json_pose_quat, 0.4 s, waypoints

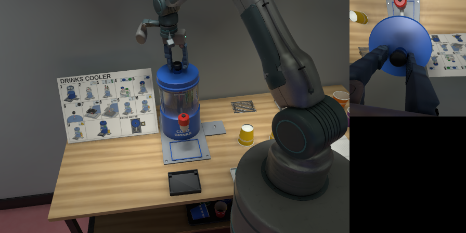R 637 141 340, 1 -1 -100, 53 85 0, 46. Base. Camera -355 441 936, 74 -22 -64, -33 -94 -6
{"arm": {"position": [0.637, 0.141, 0.340], "rotation": [0.004, 0.278, 0.961, -0.003], "gripper": 0.046}, "base": [0.000, 0.000, 0.000]}

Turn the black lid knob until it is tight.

{"arm": {"position": [0.618, 0.142, 0.340], "rotation": [0.005, -0.187, 0.982, 0.001]}}
